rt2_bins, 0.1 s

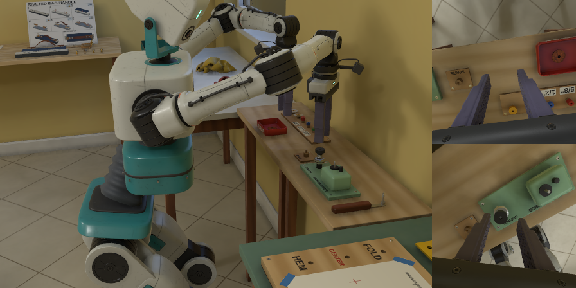R 497 -65 117, 0 0 -100, -52 -85 -1, 45. L 435 156 122, 0 0 -100, -14 99 0, 46. Base. Camera 127 -1374 648, 5 92 -38, 100 -7 -3

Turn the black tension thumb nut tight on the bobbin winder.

0 130 114 135 128 128 128 87 128 128 128 128 128 128 164 128 128 128
